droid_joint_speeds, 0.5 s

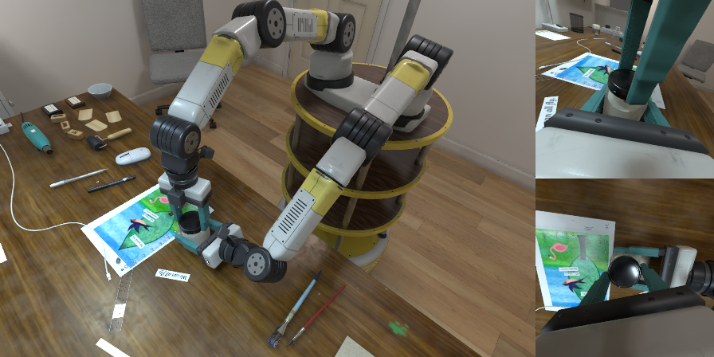R joints -5 70 8 49 -19 63 -4, 782 -46 816, 1 0 -100, -36 93 -1, 67. L joints 8 89 4 43 65 70 51, 782 -59 764, 10 -95 -31, -99 -11 0, 66. Camera 1031 413 1448, -55 -47 -69, -68 73 5

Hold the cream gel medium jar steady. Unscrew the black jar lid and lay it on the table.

[0.13, 0.03, 0.33, -0.01, -0.33, 0.07, -1.87, 0.48, 0.00, 0.00, 0.00, 0.00, 0.00, 0.00, 0.00, 0.49]
